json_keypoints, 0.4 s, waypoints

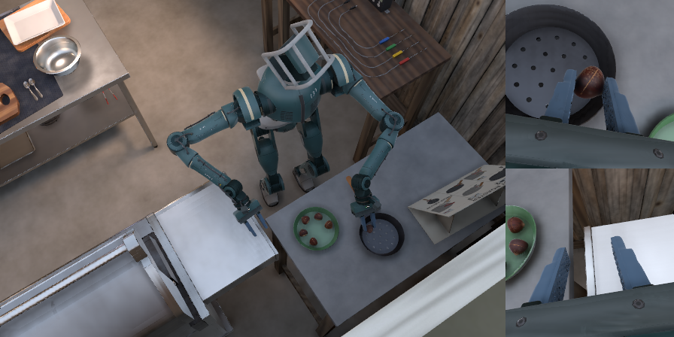R 513 -352 1018, 79 20 -58, 25 -97 -1, 46. L 670 77 994, 69 -4 -73, -6 -100 1, 30. Base. Camera 1058 -484 2849, -40 10 -91, 37 93 -6
{"right": {"points": [418.5, -376.8, 1087.8, 505.0, -320.2, 1018.5, 521.3, -384.4, 1018.0]}, "left": {"points": [587.5, 81.9, 1080.6, 668.5, 51.7, 993.8, 671.4, 101.5, 993.4]}, "base": [0.0, 0.0, 0.000]}

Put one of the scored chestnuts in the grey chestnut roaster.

{"right": {"points": [418.0, -375.9, 1087.8, 504.5, -319.4, 1018.4, 520.8, -383.6, 1017.9]}, "left": {"points": [611.9, 143.6, 1084.9, 692.5, 137.5, 995.7, 691.3, 157.5, 995.5]}, "base": [-0.1, 0.0, 0.000]}
